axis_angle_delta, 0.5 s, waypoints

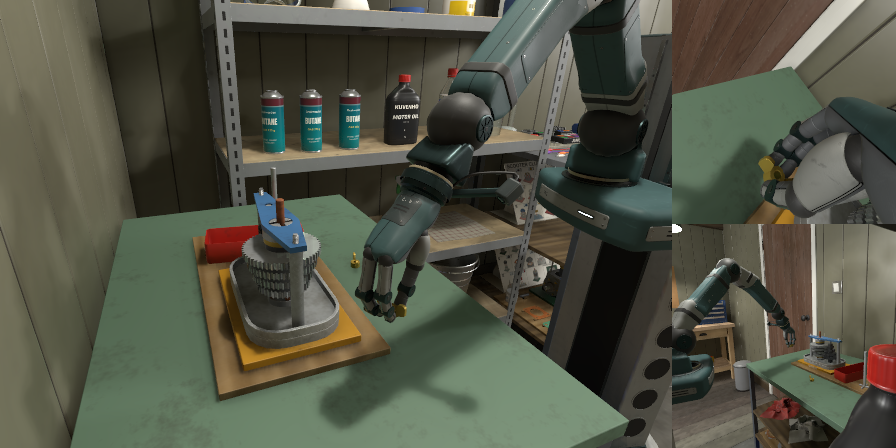R 595 354 894, 0 0 -100, 85 53 0, 12, tips 15 34 124, 24 60 125, 7 61 125. Camera 716 764 1176, -11 -92 -38, -99 12 1

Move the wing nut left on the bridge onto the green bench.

position: -3.4 2.1 -8.0; rotation: 0.01 -0.01 1.00 3.0; gripper: 0.0; thumb: 0.1 0.7 -0.2; index: 0.0 -0.4 -0.1; middle: -0.1 -0.4 -0.2
